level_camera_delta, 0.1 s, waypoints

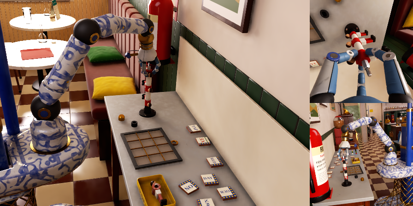R -9 607 1481, 7 96 27, 31 -28 91, 29, tips 0 -18 145, 19 9 146, -24 14 147. Base. Camera 841, 2 46 89, 100 -4 0

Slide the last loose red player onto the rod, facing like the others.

R500466501500500500531t500479501i515510501m487508500 B500499500
